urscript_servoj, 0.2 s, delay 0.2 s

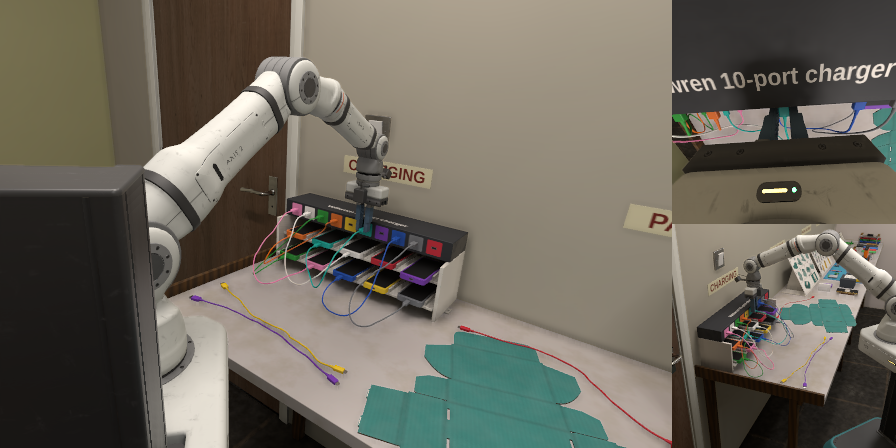R joints 48 50 67 1 65 1, 511 -496 190, 0 2 -100, -76 -65 -1, 14. Torso joints 594. Base. Camera -480 -135 537, 91 -26 -31, -25 -97 7
servoj([0.8383, 0.8665, 1.1689, 0.0162, 1.1271, 0.0232])
rq_move(222)
set_torso([0.594])
set_base([0.000, 0.000, 0.0000])

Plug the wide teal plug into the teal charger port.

servoj([0.8375, 0.8699, 1.1617, 0.0148, 1.1065, 0.0251])
rq_move(254)
